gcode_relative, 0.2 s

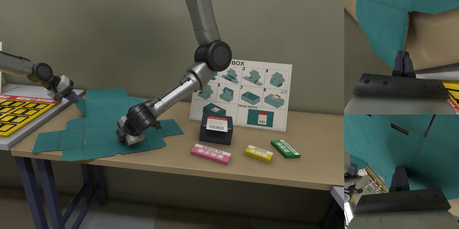R -29 -61 16, 57 37 -73, -62 -40 -68, 0. L 209 162 82, 33 -58 -74, 2 79 -61, 2. Base. Camera -771 -122 457, 90 -14 -42, -13 -99 5

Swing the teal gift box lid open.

T2 G91 G1 X-19.2 Y2.3 Z24.5 A-4.9 B-13.7 C-3.0 S0.0
